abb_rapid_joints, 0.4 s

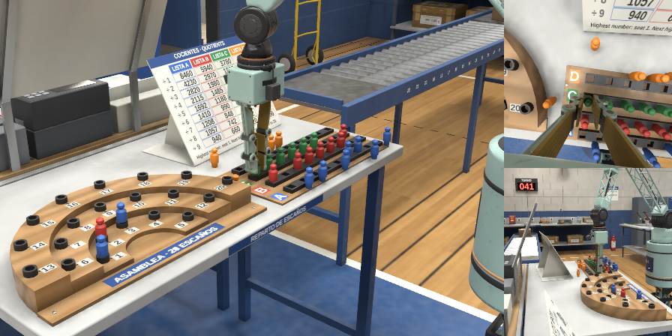R joints -23 39 121 0 20 23, 624 253 892, 0 0 -100, 0 -100 0, 21. Torso joints 150. Base. Camera -308 1374 1487, 59 -71 -39, -76 -64 0
MoveAbsJ [-23.0,38.8,121.1,0.3,20.2,22.6], vmax, fine, tool0;
g_MoveTo 21.1;
Set_torso [149.7];
Set_base [0.0,0.0,0.0];

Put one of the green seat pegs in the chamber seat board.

MoveAbsJ [-23.1,37.9,120.9,0.3,21.3,22.7], vmax, fine, tool0;
g_MoveTo 10.9;
Set_base [0.0,0.1,0.0];
